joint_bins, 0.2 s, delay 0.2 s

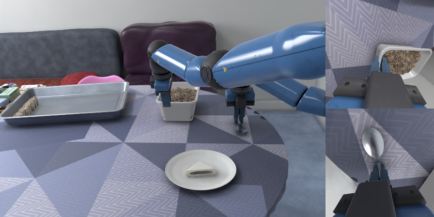R joints -15 27 85 -9 -106 -127, 597 -111 17, 13 -12 -98, 65 76 0, 8. L joints -8 60 34 13 -79 50, 779 74 88, 23 -25 -94, 64 -69 34, 10. Torso joints 547. Camera -126 732 559, 75 -53 -40, -60 -80 -7

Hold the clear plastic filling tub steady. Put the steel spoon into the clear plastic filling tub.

130 143 121 132 128 132 0 128 128 128 128 128 128 1 128
